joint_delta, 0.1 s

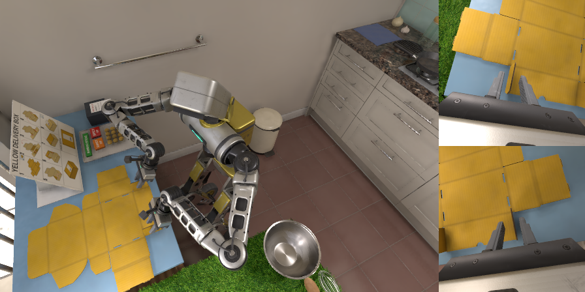R joints 82 31 -95 133 50 -101 113, 374 -97 69, 50 -12 -86, -22 -97 1, 32. L joints 78 45 -89 129 49 -81 74, 422 113 70, 50 -11 -86, -22 -98 0, 32. Torso joints 349. Base. Camera 438 530 1057, -38 -46 -80, -80 61 3

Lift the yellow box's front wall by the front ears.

R489478434532378459559500 L459528469546346527546500 T501 B500500500
